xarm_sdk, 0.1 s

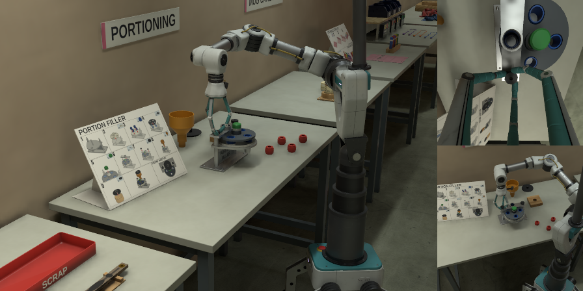R 571 44 155, 0 0 -100, -50 86 0, 23, tips 0 -16 198, 18 -1 198, -7 18 197. Base. Camera 656 2279 900, -4 -94 -34, -100 4 0
arm.set_servo_cartesian([570.9, 43.6, 154.6, 179.9, 0.0, -149.7])
arm.set_gripper_position(110)
arm.move_thumb(0.0, -15.7, 197.5)
arm.move_index(17.5, -1.3, 197.7)
arm.move_middle(-7.5, 18.5, 197.4)
base.move(0.0, 0.0, 0.0)

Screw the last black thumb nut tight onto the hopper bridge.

arm.set_servo_cartesian([570.1, 43.8, 155.5, 179.9, 0.0, -149.2])
arm.set_gripper_position(124)
arm.move_thumb(2.0, 4.3, 190.5)
arm.move_index(-19.5, -5.3, 182.7)
arm.move_middle(14.5, -14.5, 182.4)
base.move(-0.1, -0.1, 0.0)
